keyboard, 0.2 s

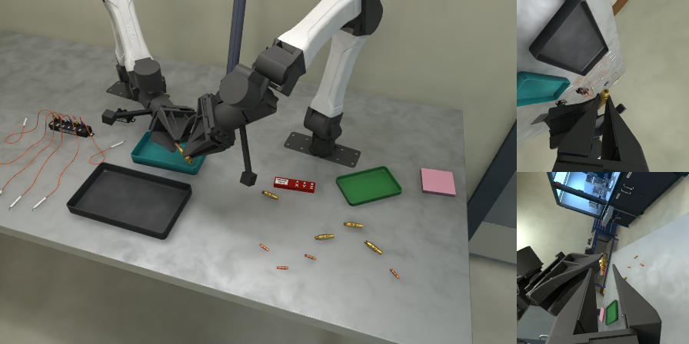R -177 574 624, 58 5 -81, -43 87 -25, 27. L -138 573 589, -86 51 6, -49 -78 -40, 11. Camera 763, 0 73 69, 100 0 0

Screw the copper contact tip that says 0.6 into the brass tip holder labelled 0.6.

R> i1 l2 x23 L> f1 x5
